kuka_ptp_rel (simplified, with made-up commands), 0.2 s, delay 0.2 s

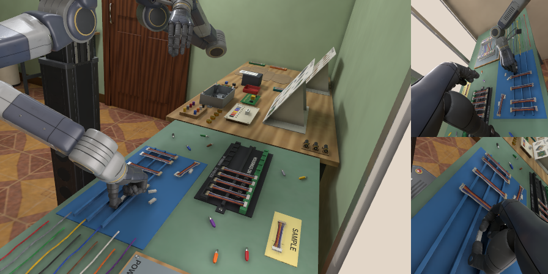R joints 95 70 -116 96 107 -67 -96, 299 -308 -1, 0 2 -100, 0 100 2, 9, tips 18 29 106, 18 63 107, 7 44 73, -10 40 65, -21 39 59. L joints 46 75 -42 144 96 -84 27, 249 39 319, 10 -24 -97, -37 89 -26, 96, tips 15 12 123, 21 -106 124, 4 -106 125, -13 -107 122, -28 -104 102. Torso joints 581. Base. Camera 633 -815 490, -24 87 -44, 94 33 12

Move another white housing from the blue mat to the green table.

R: PTP_REL {A1 0.03, A2 0.26, A3 0.29, A4 0.29, A5 0.15, A6 -0.22, A7 0.25}
R: GRIP(6.1)
R: SET_middle({middle_x 0.0, middle_y 0.0, middle_z -1.3})
R: SET_ring({ring_x 0.0, ring_y 1.0, ring_z -0.3})
R: SET_little({little_x -0.3, little_y 1.1, little_z -1.4})
